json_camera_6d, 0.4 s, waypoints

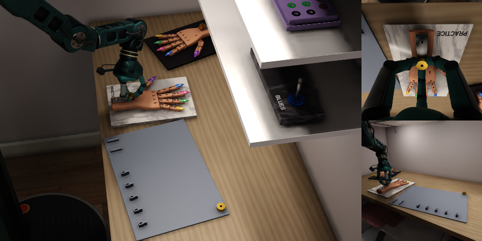R -176 -91 1929, 0 70 71, 35 -67 66, 19, tips 0 -18 152, 16 9 152, -16 9 152. Base. Camera 1389, 0 -70 -72
{"arm": {"position": [-0.176, -0.091, 1.929], "rotation": [-0.938, -0.248, 0.243, 0.347, -0.670, 0.656], "gripper": 0.019, "thumb": [0.000, -0.018, 0.152], "index": [0.016, 0.009, 0.152], "middle": [-0.016, 0.009, 0.152]}, "base": [0.000, 0.000, 0.000]}

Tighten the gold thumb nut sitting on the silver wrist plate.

{"arm": {"position": [-0.175, -0.091, 1.928], "rotation": [-0.323, -0.681, 0.657, 0.946, -0.228, 0.228], "gripper": 0.005, "thumb": [0.000, -0.008, 0.148], "index": [0.002, 0.002, 0.145], "middle": [-0.002, 0.001, 0.145]}, "base": [0.000, 0.000, 0.000]}
